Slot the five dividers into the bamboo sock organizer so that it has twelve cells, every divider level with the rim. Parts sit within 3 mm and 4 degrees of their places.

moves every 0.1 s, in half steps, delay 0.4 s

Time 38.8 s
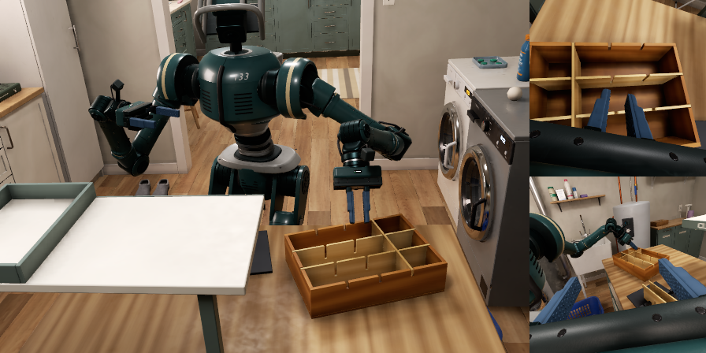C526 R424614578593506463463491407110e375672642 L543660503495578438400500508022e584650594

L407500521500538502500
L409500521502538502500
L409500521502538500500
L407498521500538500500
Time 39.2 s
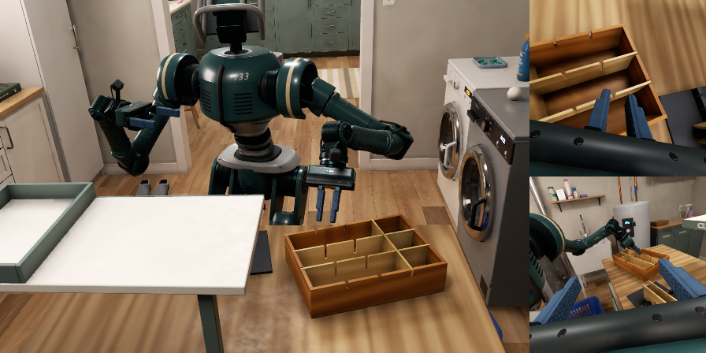C526 R424614578593507463463491407110e375672642 L524660507479578441406501535022e584647590

L407500521500538502500
L409500521500540502500
L409500521500540500500
L409498521500538500500
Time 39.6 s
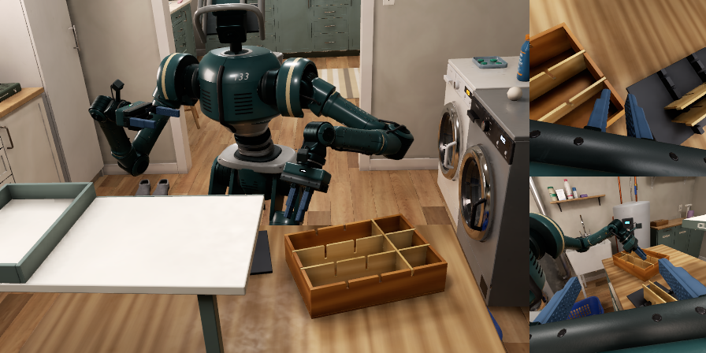C526 R424614578593507463463491407110e375672642 L504660511464578449419501559022e582643582

L409498521500538500500
L409500523500538500500
L411500521500538500500
L411500523500538502500
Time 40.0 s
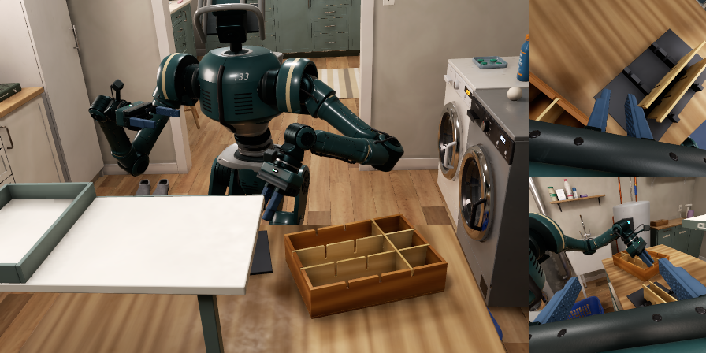C526 R424614578593507463463491407110e375672642 L485660515451578462439501579022e572647572

L413500523500538502500
L417500523500536500500
L423502520500534500500
L445516513500524500500
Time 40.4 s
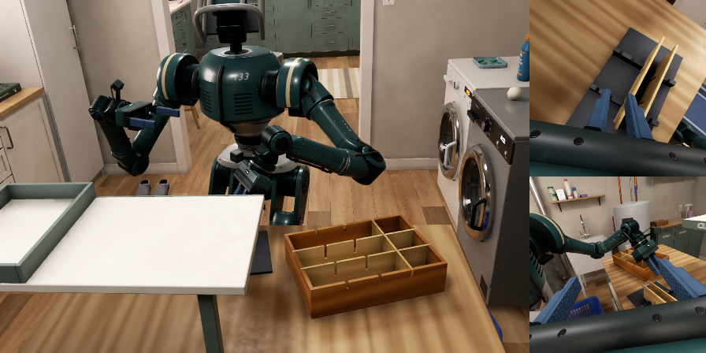C526 R424614578593507463463491407110e375672642 L465660520443579477463500593022e558652563

L466526508500514500500
L486520503
hold
L500500500500500502500
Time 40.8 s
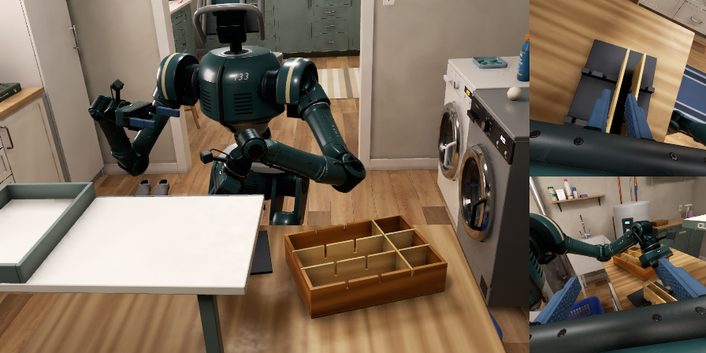C526 R424614578593507463463491407110e375672642 L449660524438578493488500599022e544653557

hold
hold
L502520498
L504540496502500498500e503518514
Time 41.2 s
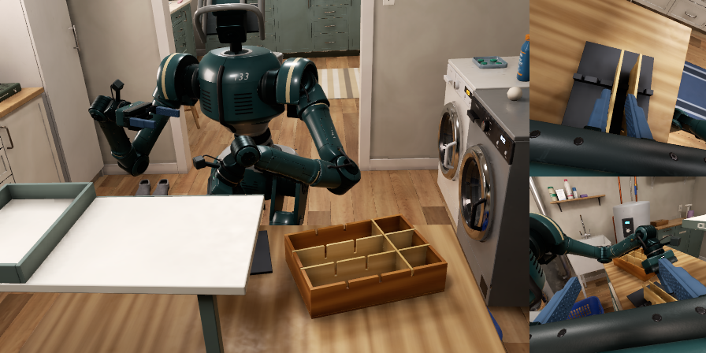C526 R424614578593507463463491407110e375672642 L446664525438579495492500600022e540654556

L504550498
L500546498
L500542500
L500538500
